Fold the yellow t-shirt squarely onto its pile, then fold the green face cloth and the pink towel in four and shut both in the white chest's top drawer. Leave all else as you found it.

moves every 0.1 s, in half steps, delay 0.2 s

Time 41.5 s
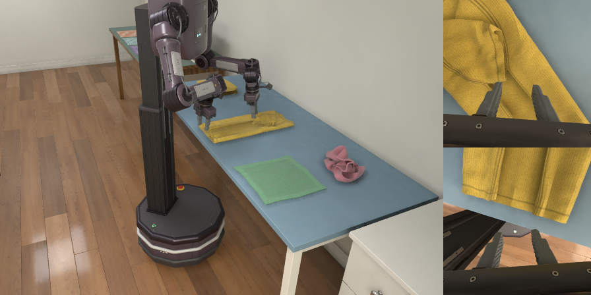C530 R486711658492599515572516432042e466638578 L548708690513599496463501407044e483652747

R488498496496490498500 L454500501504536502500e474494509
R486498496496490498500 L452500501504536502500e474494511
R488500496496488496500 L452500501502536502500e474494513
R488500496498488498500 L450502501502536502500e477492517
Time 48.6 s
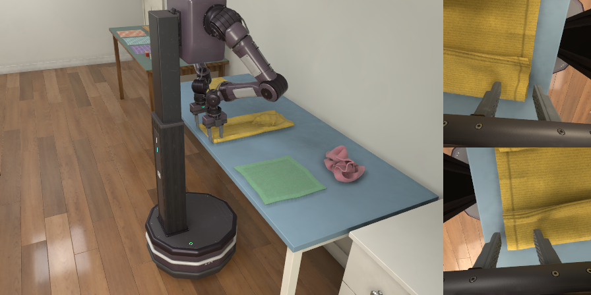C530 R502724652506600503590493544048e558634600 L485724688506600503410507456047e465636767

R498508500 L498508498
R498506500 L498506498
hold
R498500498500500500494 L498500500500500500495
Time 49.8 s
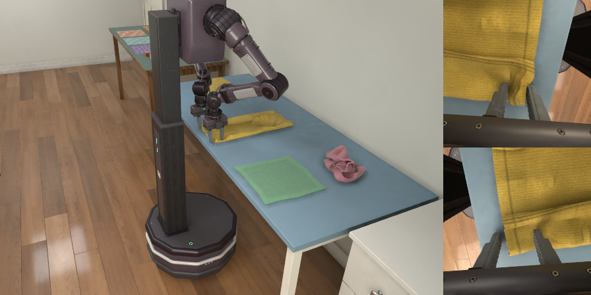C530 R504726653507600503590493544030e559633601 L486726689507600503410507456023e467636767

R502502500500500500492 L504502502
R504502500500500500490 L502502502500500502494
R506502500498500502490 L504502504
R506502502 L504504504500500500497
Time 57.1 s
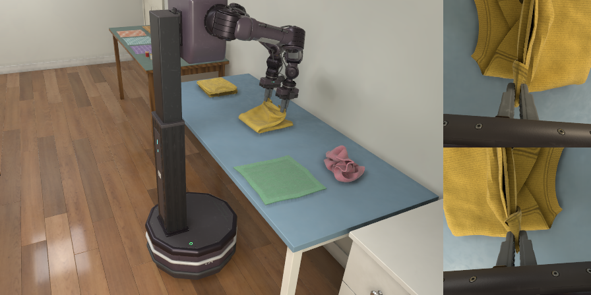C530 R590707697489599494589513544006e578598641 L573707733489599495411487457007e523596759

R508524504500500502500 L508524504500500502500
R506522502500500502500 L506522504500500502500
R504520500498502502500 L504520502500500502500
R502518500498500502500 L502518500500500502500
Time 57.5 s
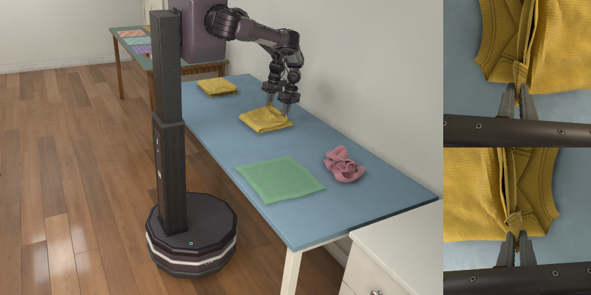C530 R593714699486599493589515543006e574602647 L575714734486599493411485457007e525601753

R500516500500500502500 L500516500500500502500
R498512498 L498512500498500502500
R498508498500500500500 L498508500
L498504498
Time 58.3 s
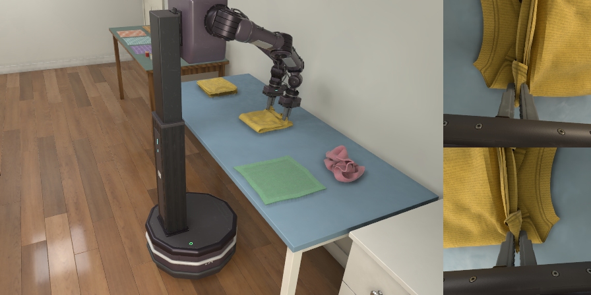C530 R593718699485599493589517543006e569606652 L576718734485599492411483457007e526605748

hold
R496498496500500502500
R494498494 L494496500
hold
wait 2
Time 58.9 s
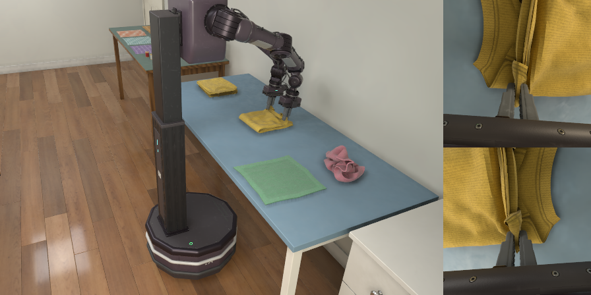C530 R593718699484598493588518543006e569607652 L576718735485599492411483457007e526605748

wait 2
R496496496
Re498502506 L496496498e506502492
Re504504502 Le506504498
R498496498e510510496 Le504508506
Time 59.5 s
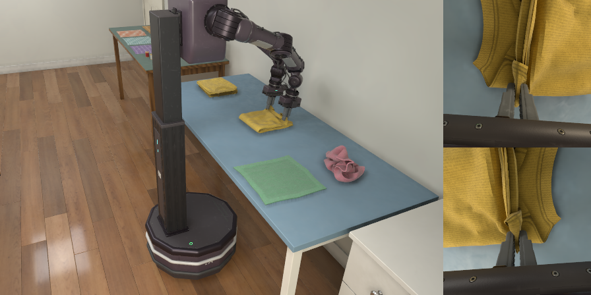C530 R593718699484598493588518543006e570606652 L576717734485599492411483457007e526604748

Re512512492 Le502514510
Re514514490 Le502514512
Re512516492 Le502516512
Re510516492 Le502516510
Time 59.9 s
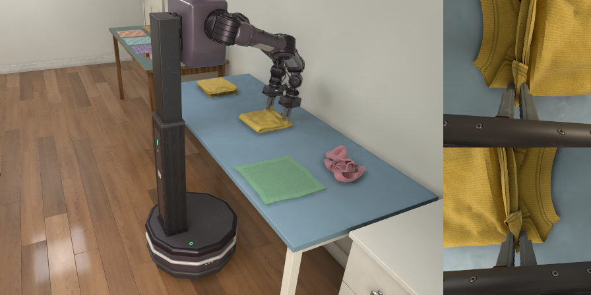C530 R593718699484598493588517543006e573608649 L576718734485599492411483457007e526606752

R496498496e508514496 Le504514506
Re504514498 Le502514502
Re502512502 L498500500e502514498
L498500500e504510496
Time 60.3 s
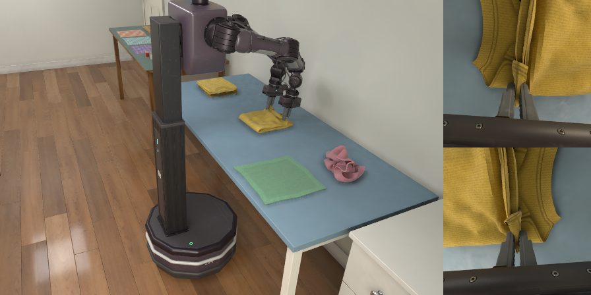C530 R593718699484598493588517543006e576611646 L576717734485599492411483457007e525608756

L496498498500500502500
L496498498
hold
hold
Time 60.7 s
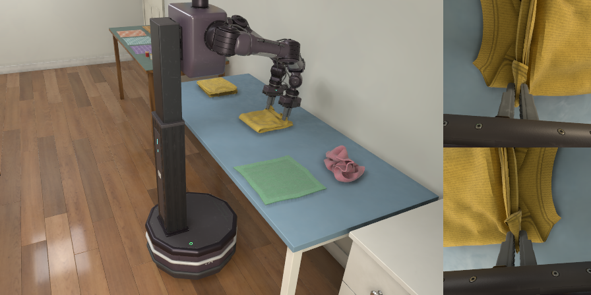C530 R593717699484598493588517543006e577611645 L576717734484598492412482457007e525609756

hold
R500502500500500500509 L500502502500500498509
R504504502500500500524 L504504504500500498524
R506504504 L506504506
R508504504500500500539 L508504506500500500539
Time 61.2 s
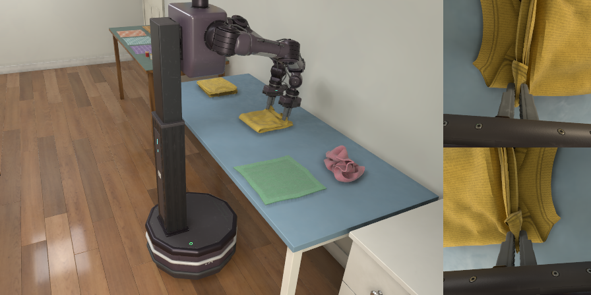C530 R594718699484598493589518543006e576612646 L576718735485599492411483457007e525610756

R508504502 L508504506
R508502502500500498525 L508502506500500500520
R508502504 L506500504
R508502504 L506500506
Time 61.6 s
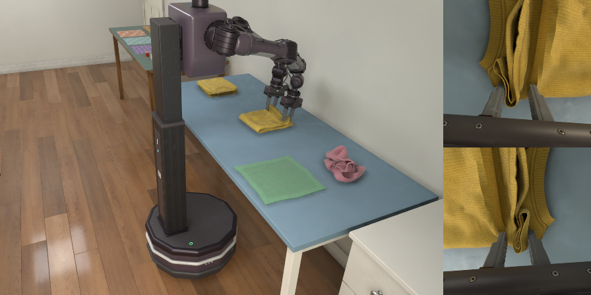C530 R596719701484598493589517543047e574613650 L579719737485598492411483457046e527611753

R508500502 L508502508
R510500502 L508502508
R510502502 L508500508
R508500502500500500503 L508500508500500500503
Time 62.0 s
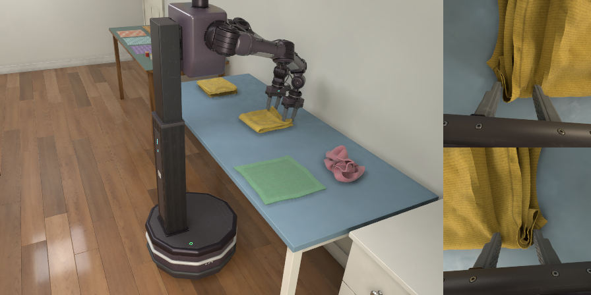C530 R599720702485599492589517543047e571614654 L581720738484598492411483457046e528612750

R510500502 L508500508
R512498502 L508500510
R510498502 L510498508
R508496502 L508496508
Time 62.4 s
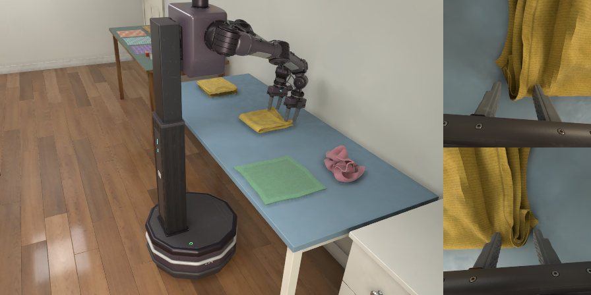C530 R602721703484598492589517543049e565618661 L584720740484598492412482457046e529614745

L502496504
R496496494
hold
hold
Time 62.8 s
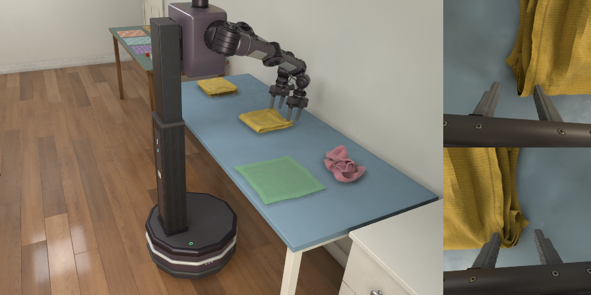C530 R604721705484598492589517543050e561620664 L586720742484598492411482457049e531615741

hold
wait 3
R492494494 L490496498
hold
hold
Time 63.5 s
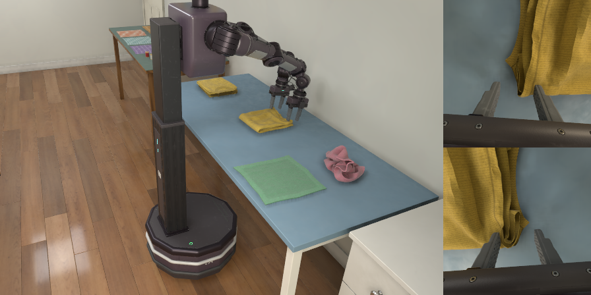C530 R604721705484598492589517543050e561620664 L586720742484598492411482457049e530615742

hold
R486500492500500498503 L488500494502500498503
R482500493500500496506 L484500490502500496506
R482498495502500496500 L486500492502500496500
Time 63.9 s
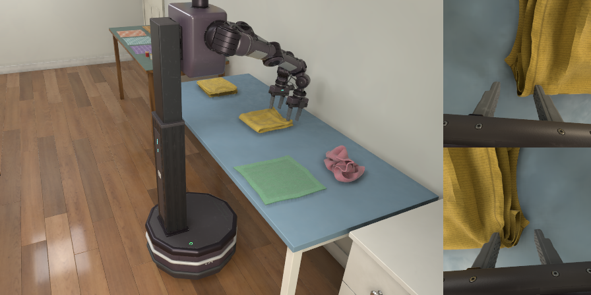C530 R604721704485599492589517543050e562619664 L585720742485598492411483457049e530614744

R486496498502500496500 L490500494502500496500
R492500496502500496500 L492504494502500496500
R492504496 L494506498
R494508494502500498500 L496510498500500498500
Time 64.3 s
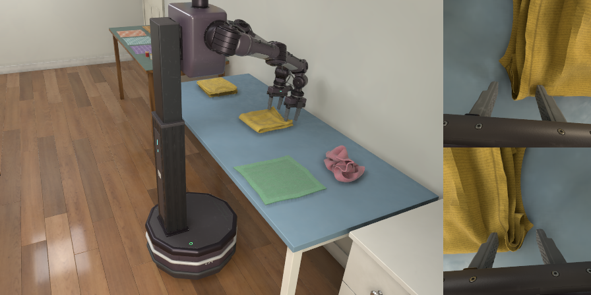C530 R602721705488599493589514543056e567618658 L584721741488599494411486457055e528613750

R494512494 L496510498502500498500
R494512494500500498500 L496512498502500498500
R494508496500500498500 L496510498500500498500
R496506496502500496500 L496508500500500498500
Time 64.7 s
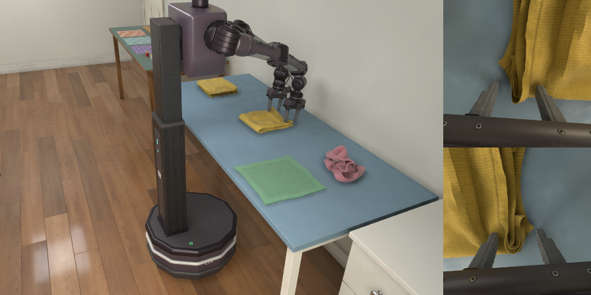C530 R602724705489599494589512543056e567619658 L583724740489599495411488456055e527615749

R494504496 L496504500502500496500
L496502498
R494502496500500500491 L496502498500500500494
R494502494
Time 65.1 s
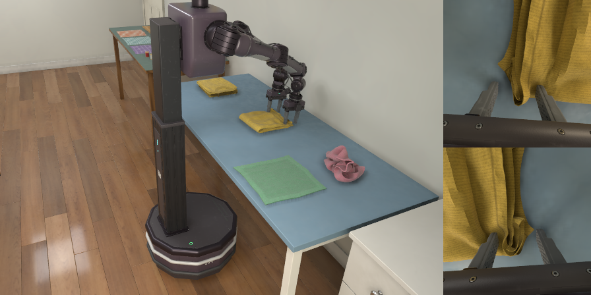C530 R602725705491599495589510544056e567620657 L583725740491600496411490456055e527615750

R492502494500500500490 L494502498500500500488
R490502494 L492502496
R492500494502500498490 L490502496500500500482
R492502494 L492502498
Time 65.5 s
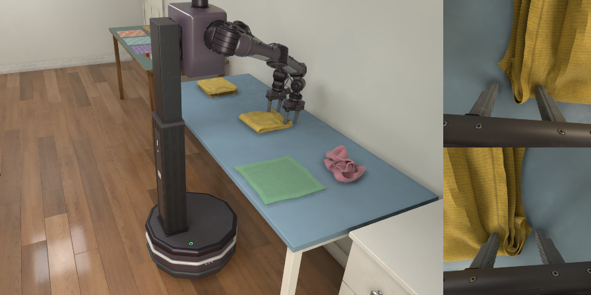C530 R601725704490599494589511544046e568620657 L583725740491599495411489457053e527615750

R494502494500500498490 L494502500502500498490
R492502494 L492502498502500498490
R492504496500500500495 L492504498502500500495
R492504494 L490504498500500500500
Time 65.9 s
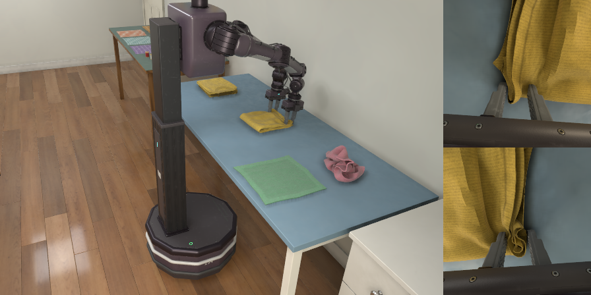C530 R600725704491599495589511544028e570619654 L582725739491599495410490457028e526615752

R492504494502500500493 L490504498500500500493
R490504494 L490504498
R492504494500502498493 L492504498502500500493
R492504494 L490504498
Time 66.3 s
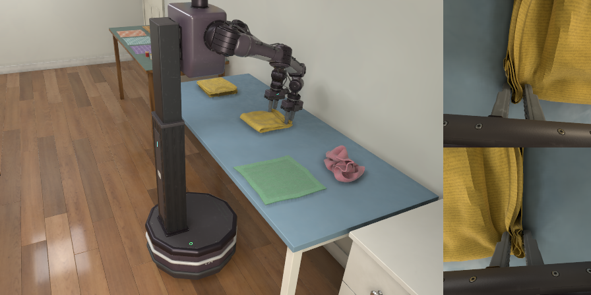C530 R599725703490599495589511544017e571619652 L581725739491599495410489457017e526614753

R490506494500500500495 L490504498500500500495
R488506494 L488506498
R488504494 L488506498
R488506492 L488506496
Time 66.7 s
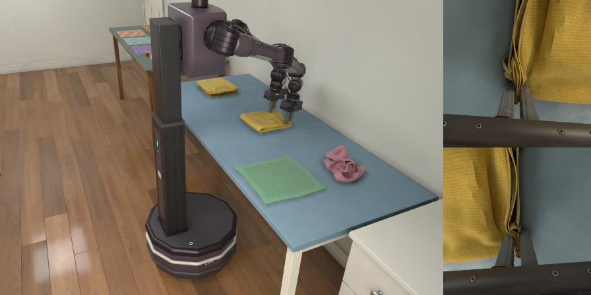C530 R598725703491600495590510543008e572618650 L580725738491599495410490457007e525614754

R488506492 L488506496
L488506498
hold
hold
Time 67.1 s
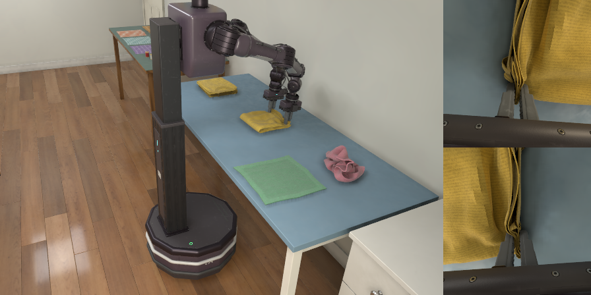C530 R597725702491600495590510543008e573618648 L579725738491599495410490457007e524614755

hold
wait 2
R490490494 L490490498
R488474494 L488474498
R490464494 L490464498
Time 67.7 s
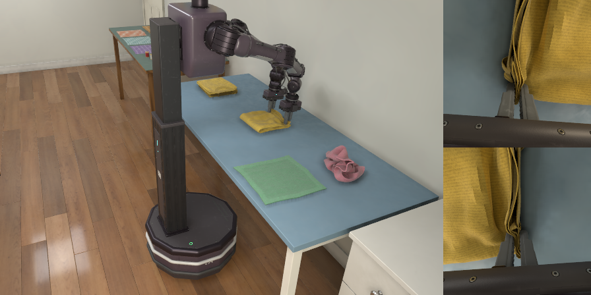C530 R596723702491599495589510543007e574618647 L578723738491599495410490457006e524613756

R490460494 L490460496
R490462494 L488462494
R488464494 L488464496
R488466492 L488466496
